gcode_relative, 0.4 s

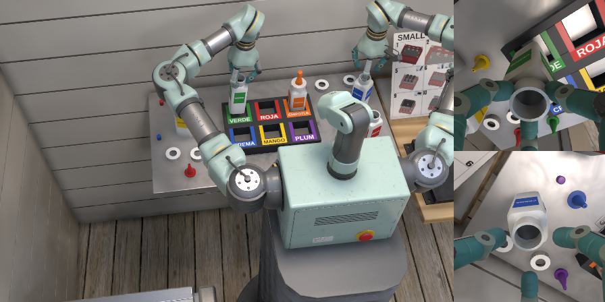R 541 -235 177, 0 0 -100, -12 99 0, 51, tips 0 -33 146, 29 17 147, -29 17 147. L 532 175 197, 1 10 -99, -3 -99 -10, 31, tips 0 25 146, 21 -12 146, -19 -11 146. Base. Camera -661 318 1497, 58 -5 -81, -11 -99 -2

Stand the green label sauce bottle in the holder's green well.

T1 G91 G1 X0.1 Y-0.2 Z-4.4 A0.0 B0.0 C0.0 S51.2
T2 G91 G1 X0.6 Y0.9 Z-2.0 A-1.1 B-0.1 C-0.5 S15.8
